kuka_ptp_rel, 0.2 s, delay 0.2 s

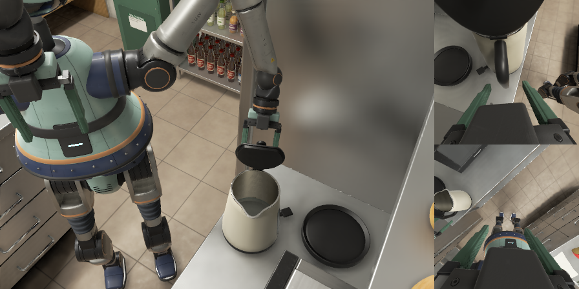R joints 154 -8 -119 54 -19 105 -125, 344 45 1383, 0 0 -100, 0 -100 0, 80. L joints 4 145 -75 127 37 31 46, 225 466 1037, 47 -21 -86, -40 -92 1, 70. Torso joints 434. Camera 816 215 1829, -64 15 -75, 23 97 0

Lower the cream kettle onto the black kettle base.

R: PTP_REL {A1 -0.06, A2 0.02, A3 -0.03, A4 -0.03, A5 -0.03, A6 0.00, A7 -0.05}
L: PTP_REL {A1 -3.38, A2 -1.16, A3 6.32, A4 -0.47, A5 1.24, A6 -2.88, A7 2.93}
L: GRIP(40.0)
